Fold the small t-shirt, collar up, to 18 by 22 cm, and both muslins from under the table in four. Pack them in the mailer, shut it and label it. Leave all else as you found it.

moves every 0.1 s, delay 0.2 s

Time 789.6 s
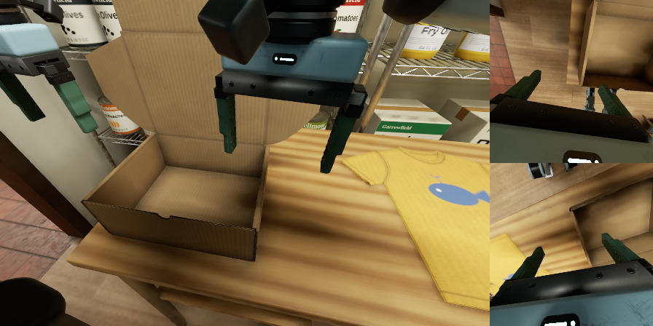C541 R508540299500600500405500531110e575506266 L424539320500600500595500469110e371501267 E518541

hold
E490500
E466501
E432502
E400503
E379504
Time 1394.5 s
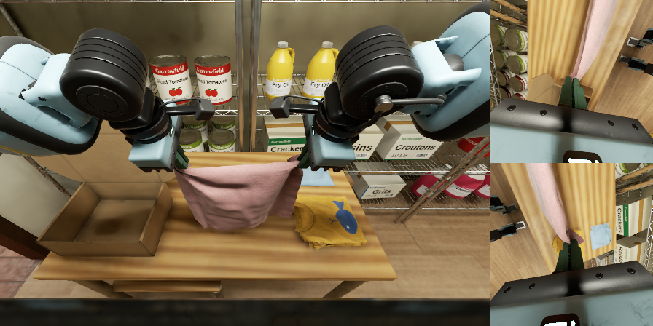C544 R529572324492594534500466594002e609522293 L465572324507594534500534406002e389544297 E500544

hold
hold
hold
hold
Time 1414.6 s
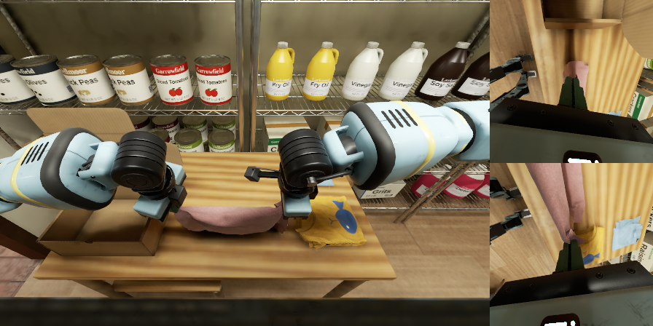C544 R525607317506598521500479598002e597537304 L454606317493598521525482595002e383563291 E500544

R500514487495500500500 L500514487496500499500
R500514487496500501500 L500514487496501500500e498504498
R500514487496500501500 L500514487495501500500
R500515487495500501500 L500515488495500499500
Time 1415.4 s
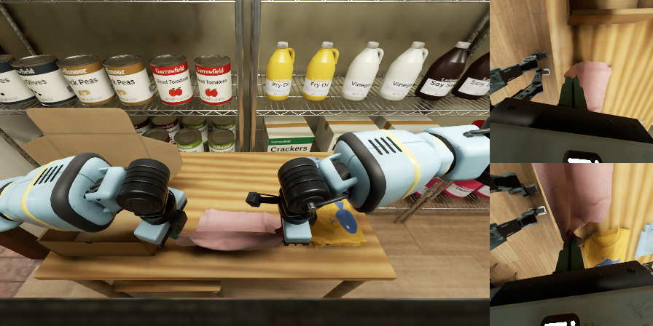C544 R525619305505600507499493600002e597545304 L454619305494600508526494596002e381569288 E500544

R500509493497500500500 L500509493497500499500
R500505497 L500505496
R500502499
hold
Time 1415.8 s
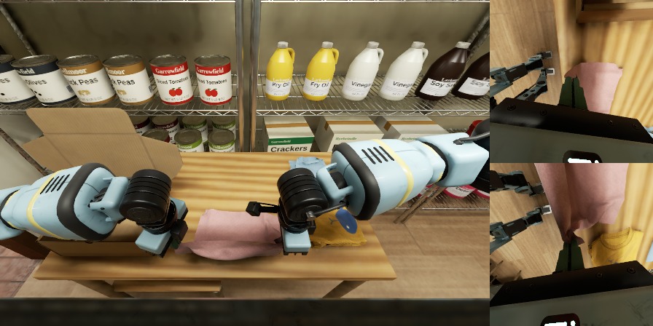C544 R525623302505600503500497600002e597548305 L454623302495600504526498597002e381571287 E500544

hold
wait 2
R500500497499500500500 L500500498499500500500
R500500495 L500500496498501500500
R500500492498500500500 L500500494497501500500
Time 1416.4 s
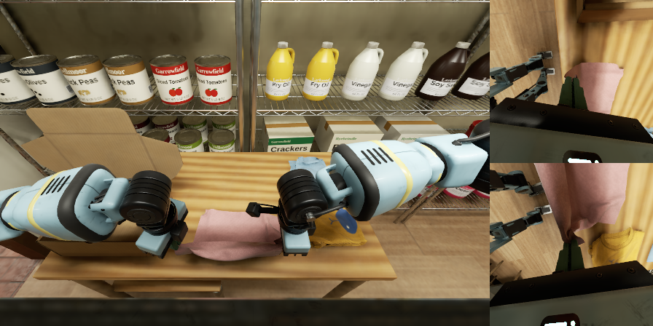C544 R525623302505600503500497600002e597548305 L454623302495600503526498597002e381571287 E500544

R501499489497500500500 L500500492497502500500
R501499488496500500500 L501500491497502500500
R501499488496500500500 L501500490496502500500
R500500489496500500500 L501500490496502500500
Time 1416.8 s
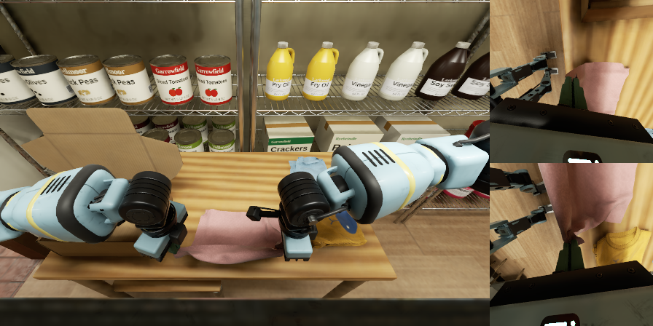C544 R526623298505600499500501600002e598549304 L454623299495600499528502596002e381571286 E500544

R500500489497500500500 L500500491497502500500
R500500490497500500500 L500500493497501500500
R500499493 L500500495
R500500497499500500500 L501500497499500500500
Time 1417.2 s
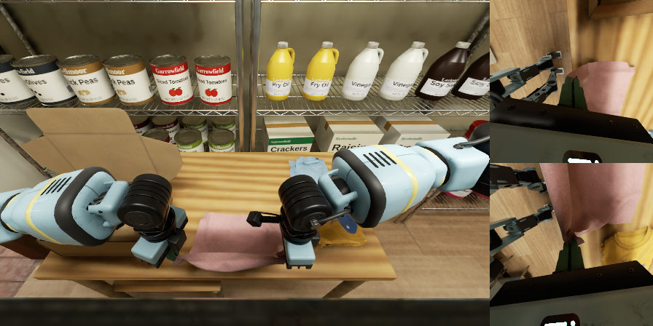C544 R526623293505600494500506600002e598550304 L454623295495600494530507595002e381572286 E500544

hold
hold
hold
hold
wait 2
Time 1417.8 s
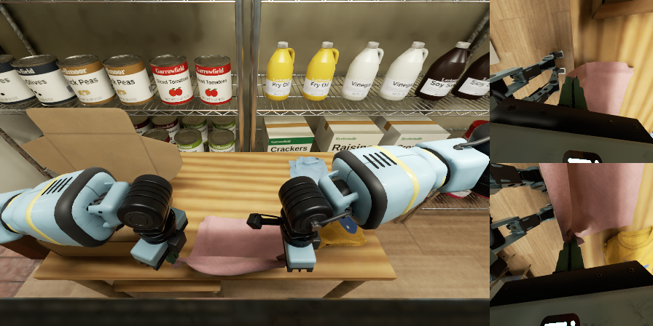C544 R526623292505600493500507600002e598550304 L454623294495600493530508595002e381572286 E500544

R501501504501500500500 L500501504501500500500
R501502508502500501500 L501502509502500500500
R502503512503501501500 L502503514503500500500
R502505514504501502500 L503504517504499500500
R502506516505501502500 L503505518505499500500
R502506516505501502500 L502506518505499500500
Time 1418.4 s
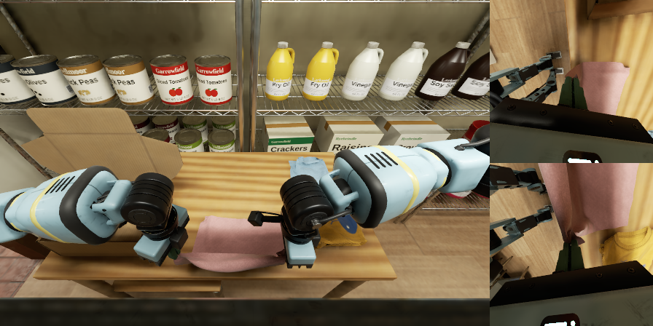C544 R526624296503600496500504600002e599550304 L455624299495600496530505595002e382572287 E500544

R502506515504501502500 L502506518505499500500e503499504
R502507514504501501500e503500499 L502507517505499500500e504499504
R502507514505501501500 L503507517505500500500
R502507514505501501500 L503506517505500500500
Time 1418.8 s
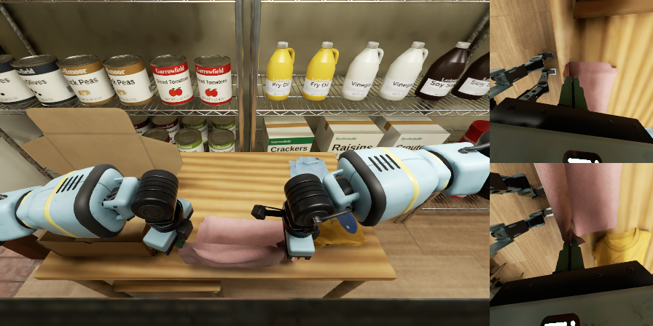C544 R527627302500600503502497600002e601551302 L456626306495600504529498596002e384573288 E500544

R503509513504501501500 L503508516504501500500
R503509513504501500500 L503509516504501500500
R503509513504501500500 L502510516504501499500
R502510512504501500500 L503510515504501499500
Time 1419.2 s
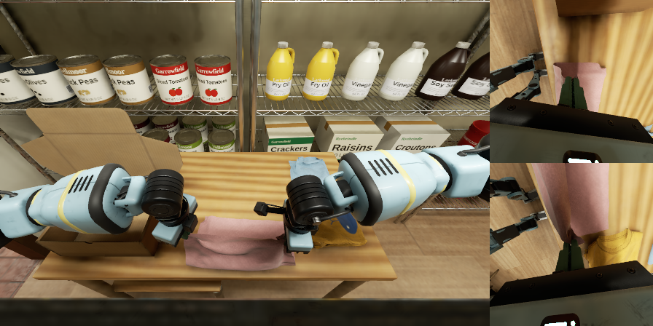C544 R528630308499600509503491600002e602553302 L457630313495599510529492595002e385574290 E500544

R503511511504502500500 L503510515504501500500
R503511511504502500500 L504511515504502500500
R503511512504501500500 L503511515504502500500
R502511511504501499500 L502512514504501500500
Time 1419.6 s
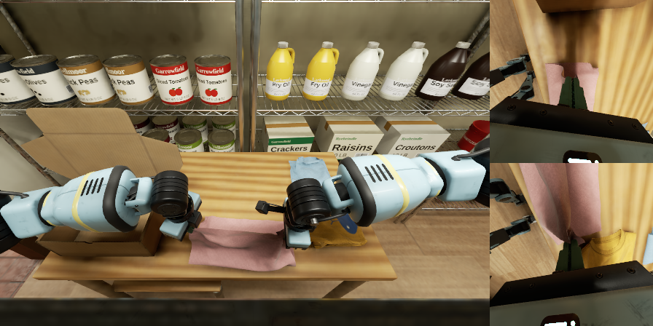C544 R529635313500599515505485599002e602555302 L458634320495599516531487594002e387576290 E500544

R502512510504501499500 L503512514504501499500
R502512511504501500500 L503512514504501499500
R502511511504501500500 L503511514504501500500e504501502
R503511511504501500500 L503511514504501500500
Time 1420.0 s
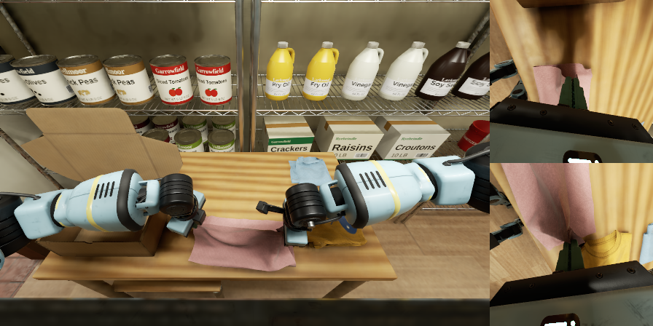C544 R530640318501598521507479598002e601558302 L459639326497598521532481593002e389578290 E500544

R502512511504501500500 L502512514504501500500
R502513511503501500500 L502513512503501499500
R502513510503501500500 L502512513503501499500
R502512510503501500500e496505502 L502512512503501500500
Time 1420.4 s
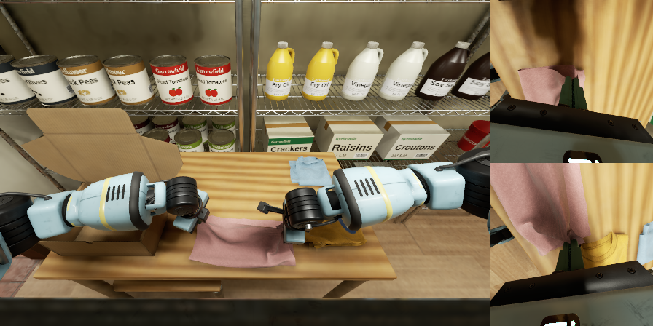C544 R531645323501597526508474596002e601561302 L460645332497596526534476591002e391580291 E500544

R501510508503501500500e496503502 L502511510503501500500
R501507506503501499500 L502508507503501500500
R501503503
R501502500500500500500 L500502500
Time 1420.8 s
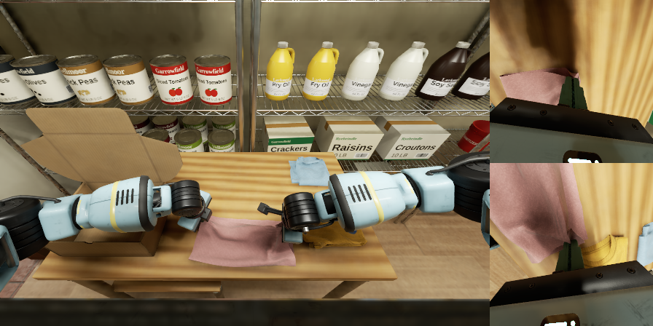C544 R532649327502595530510470595002e599563302 L461649337498595530535472590002e393582291 E500544

hold
hold
hold
hold
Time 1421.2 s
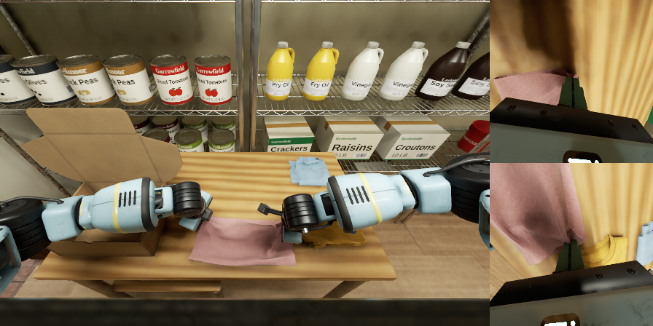C544 R532650327502595531510469595002e599563302 L461650337498595532535471589002e393582291 E500544

R500502501 L500501501
R500503502501500500500 L501503502
R500505503 L501505503501500499500
R500506504502500500500 L501506504502500499500
R499507505 L500507504502500500500
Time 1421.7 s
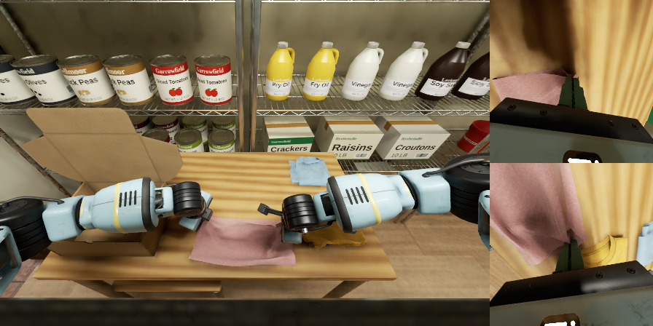C544 R532651328502595531510469594002e599564302 L461651338498595532535471589002e393583291 E500544

R499507504502500500500 L501507504502500500500
R500507504 L501507505502500500500
R500507504502500500500 L501507504
R500505504 L501505503501500500500
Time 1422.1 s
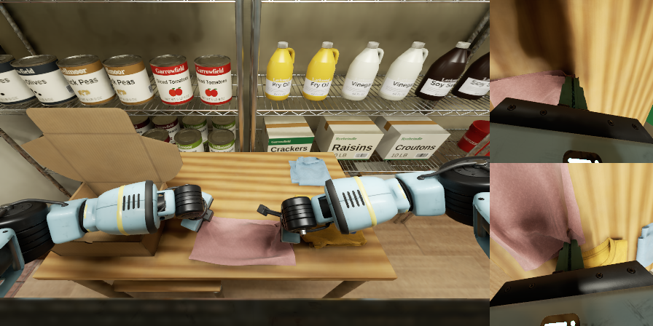C544 R532654329502594534510466594002e598566302 L462654340498594534535468588002e394585291 E500544

R500504503501500499512 L501503503501500499512
L501502502
R500500501500500500524 L500501501500500500523
L500499500
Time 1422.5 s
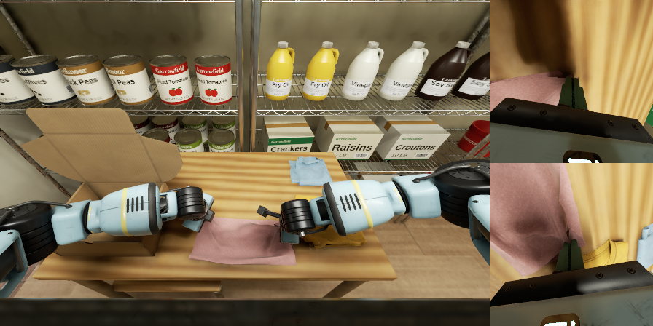C544 R532656331503594535509465593011e597567302 L462656341499593536535467588012e395585291 E500544

R500497500498500501507 L500496500498500501507
R500493500496500501500 L500493500497500501500e501492505
R500489500496500500500 L500490501496500500500
R500483499495500500500 L500484499494500500500
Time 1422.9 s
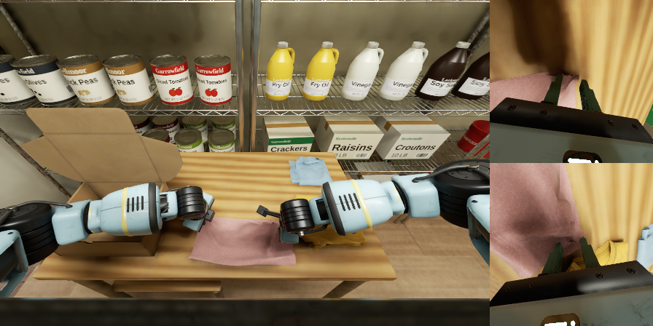C544 R532655331502594533510467594034e598566302 L462655341498594534535469588034e395584292 E500544

R500478497493500501500 L500477498493500501500
R500472497493500501500 L501471497493500501500
R500471496493500501500 L502472496493500501500
R500481497 L502481498
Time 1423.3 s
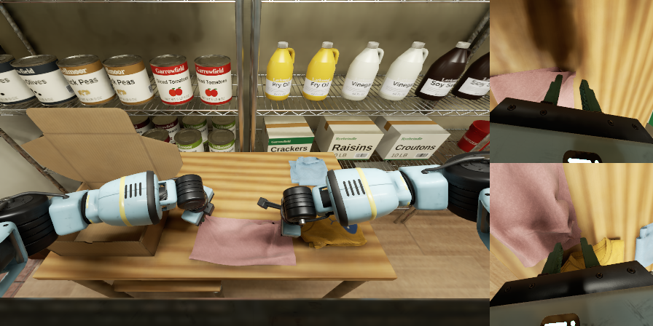C544 R532647331502597526510474596034e600560302 L462647341497596526535476591034e395579294 E500544

R500493499498500500500 L501493499
hold
hold
hold
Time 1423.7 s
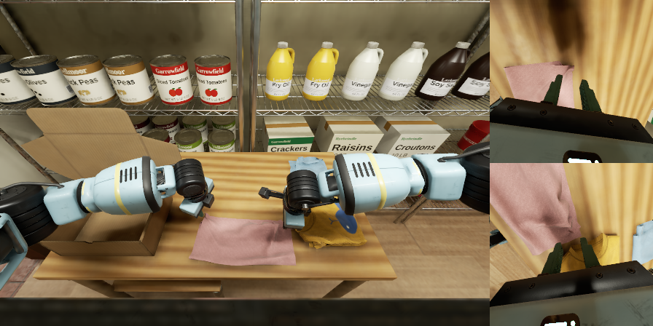C544 R532641330501598520510480597034e601557302 L463640340497598521536481592034e396577295 E500544

hold
R501500502499504500500e499497501 L506500495499503501500
R503499504498508501500e499497501 L512499489499507501503
R505498506498512502500 L520498483499511502500e509498506
R506498506497516502500 L525498479499514502500e513498508
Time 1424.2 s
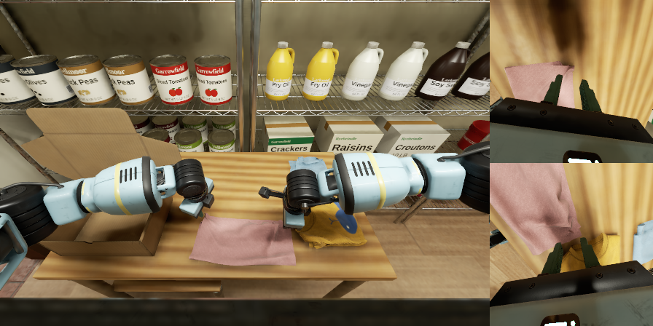C544 R532641330502598519514481597034e600557303 L464640339497598521538482591035e397577296 E500544

R506498506496518502500 L528498477499516502500
R505499507496518502500 L528499477499516503500
R504499506496518502500 L528499479499516503500
R503499505496518503500 L529499480499516502500
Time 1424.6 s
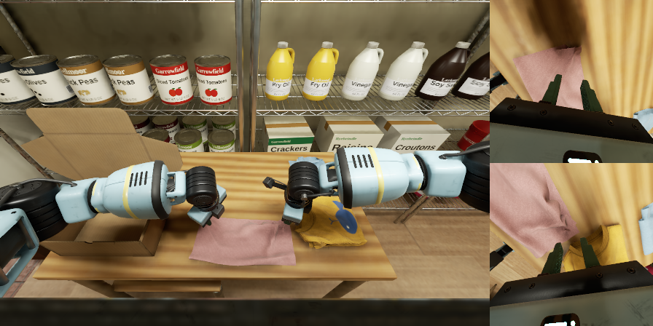C544 R534640333503599514537486592034e601557302 L475640330498598520557485581037e403577299 E500544

R503500504496517503500 L529499481499516502500
R503500503496517502500 L530500482499516502503e526499509
R502499503496518502500 L530500484499516503500e527497509
R501500502496518502500 L530500485499516503500e528498507
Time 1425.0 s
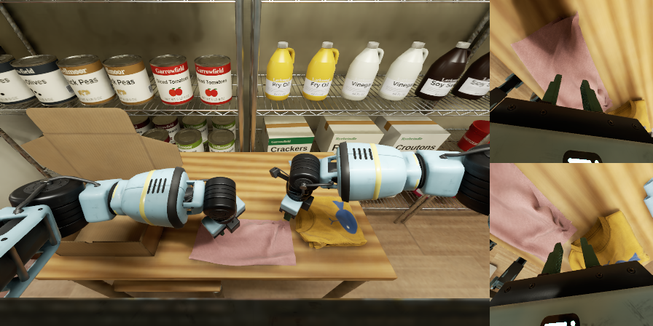C544 R536640335502600507560493580034e601559302 L487639321499598519575488565037e413578303 E500544

R501500501496518502500 L530500486499515502500e529499506
R500500500496517502500 L530500488499515502500
R499501498495517502500 L533501489500514503500
R498502498494517501500 L536501489500513504500
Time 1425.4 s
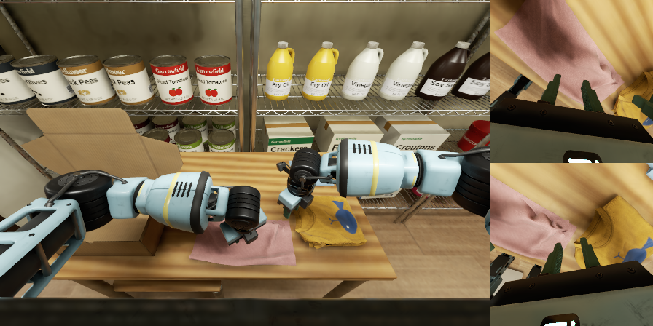C544 R536639336500600501579499561034e601560302 L500639315500598518588492546040e426577306 E500544

R497503497493517501500 L539503489501512504500
R497504496493516501500 L540504489501512503500
R496506496493517501500 L540506490501512503500e544498496
R495508497493517500500 L538507491501512504500
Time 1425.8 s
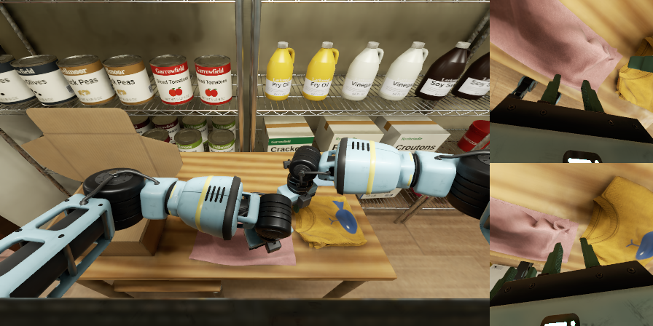C544 R536640335497600492592505539034e600562302 L516640311498598518596497528040e443578306 E500544

R495509497493517500500 L533508493501512504500
R496511497493516501500 L526511493500512503500
R497515497494514501500 L516514496501511503500
R498518498495511501500 L508518498501509502500
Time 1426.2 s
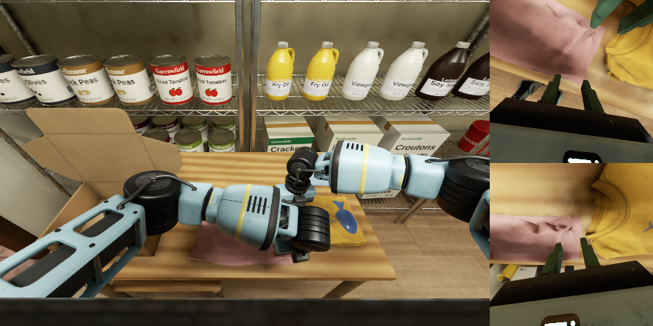C544 R534644333494598483599509514034e598566302 L531644307495598520599503511040e459578303 E500544

R499521499498506500500 L504521500500505501500
R500521500 L501521500
R500514500 L500513500
R500504500500500500500
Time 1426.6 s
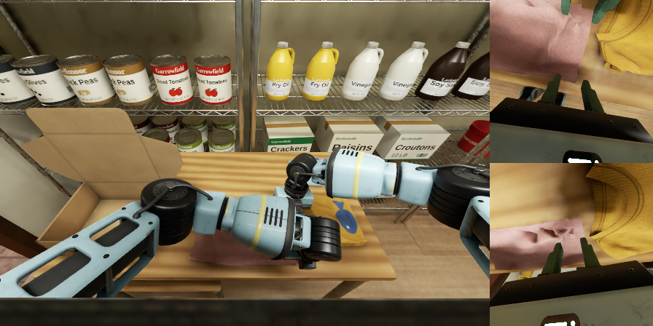C544 R533652332491597478600510500034e596571302 L535652306495598520600506500040e463581300 E500544

hold
hold
R500502500 L500502500
R500503501 L499503500
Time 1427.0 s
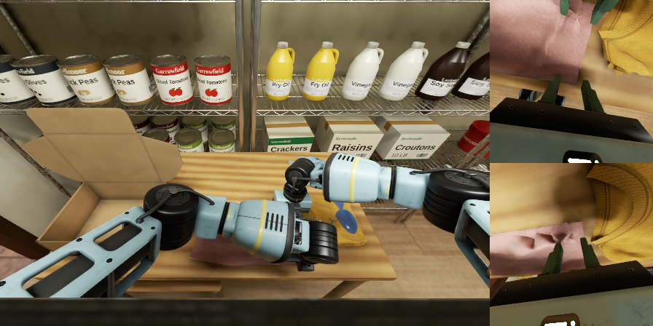C544 R533654332491597478600510500034e595572302 L535654306495598521600505500040e463582299 E500544

R499505501 L499505500
R499506500 L499506500
R499507500 L499507500
R499506500 L499506500
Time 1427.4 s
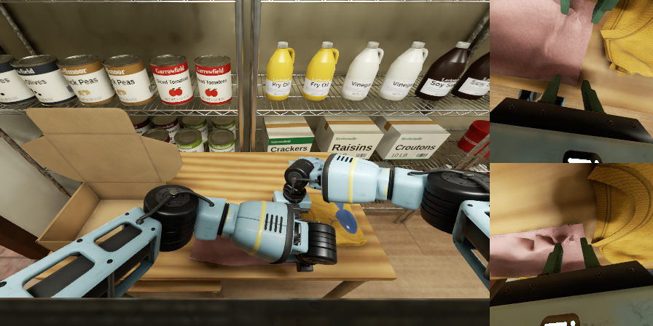C544 R533656332491597478600510500034e595573302 L534656306495598521600505500040e463583299 E500544

R499505500 L499505501
R500504500 L499504501
hold
hold
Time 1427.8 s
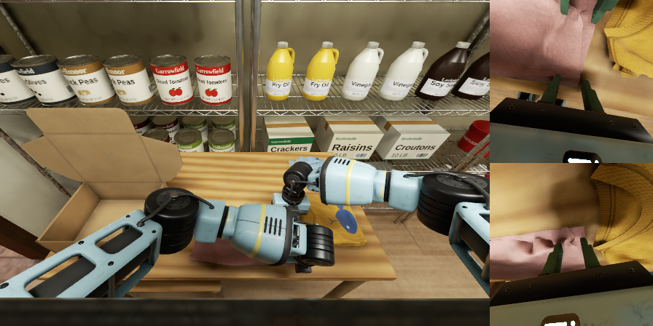C544 R532658332491597478600510500034e594574301 L534658307495598520600505500040e463584298 E500544

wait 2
R500502500 L500501500
R500503500 L500503500
R500504500 L500504500
R500503501 L500504500
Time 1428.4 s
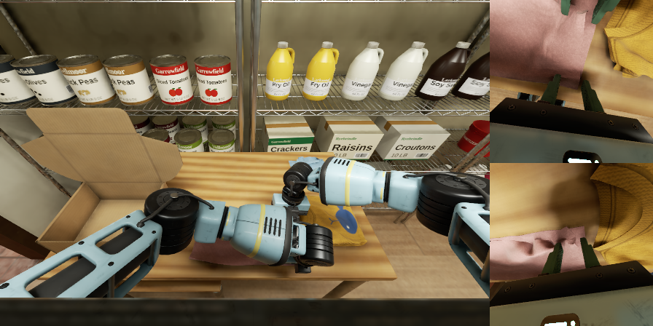C544 R532659332491597478600510500034e593575301 L534659307495598521600505500040e463585298 E500544

R500504500 L500504500
R500504500 L500504500
R500504500500500500497 L500504500
L500505500
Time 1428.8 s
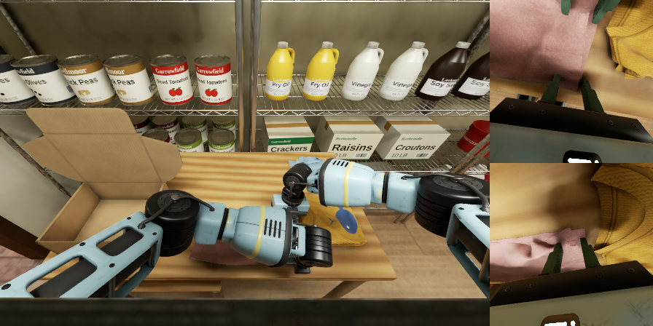C544 R532660333491597478600510500034e593575301 L534660307495598521600505500040e463585298 E500544

hold
L500504500
hold
hold
L500503500
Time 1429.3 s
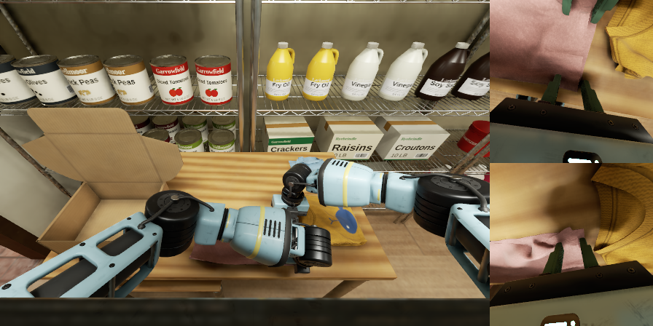C544 R533660333491597478600509500031e593575302 L534660307495598521600505500040e463585298 E500544

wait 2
R499504499500500501494 L499503500500500501492
R498503499 L498503500
R497503499500500501495 L495503500500500501487
R496503499 L493503500
R495502499500500501494 L492503500500500501490
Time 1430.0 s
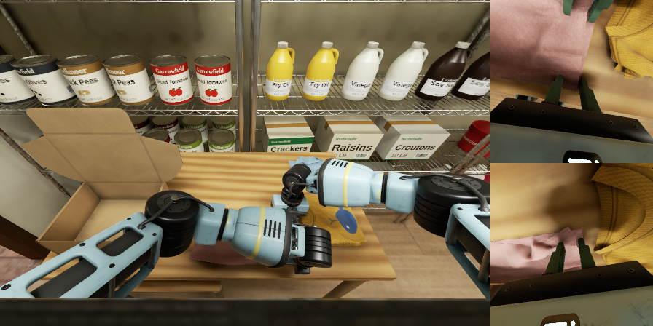C544 R532660333491597478600509500021e592575302 L534660307496598521600504500027e462586298 E500544

R496503500 L492504500
R497503500 L494504501
hold
L497504501
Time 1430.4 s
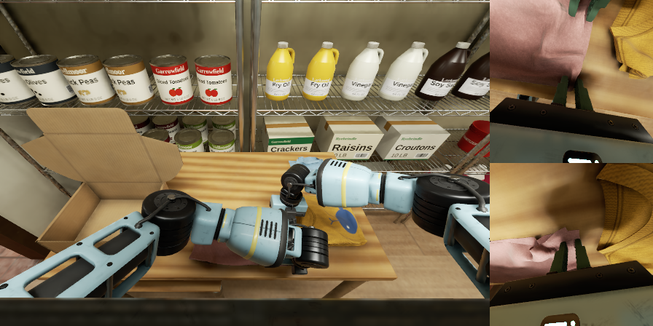C544 R531660333491597479600509500015e592575302 L532660307496598521600505500015e461586299 E500544

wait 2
R499503499500500500507
R500503499
R502503499499500501513
R504503500
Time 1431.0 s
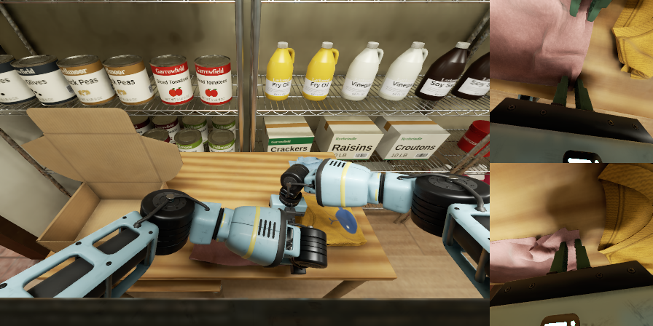C544 R531660333491597479600509500015e592575302 L531660307495598521600505500015e460586299 E500544

R505503500500500500519
R505503499
R505504499
R504504499
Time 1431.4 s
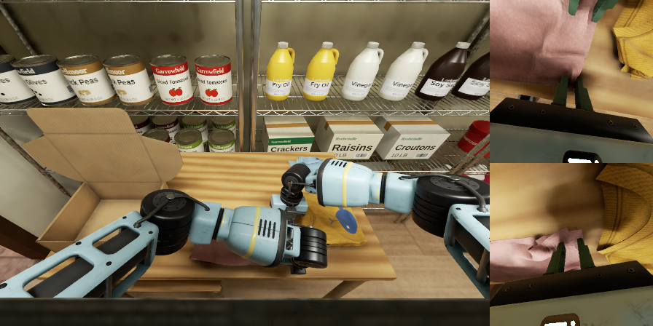C544 R532660333490597479600510500033e593575302 L531660307495598521600505500015e460586299 E500544

hold
hold
hold
R502502499498499497500
R502501499498499494500
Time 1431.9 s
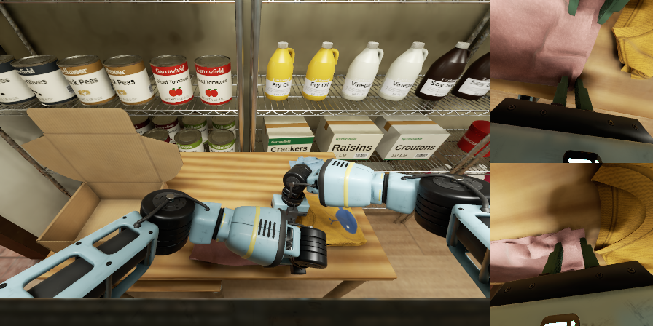C544 R532660333490597479600510500033e593575302 L531660307495598521600505500015e460586299 E500544

R500500500499500495500
hold
hold
hold
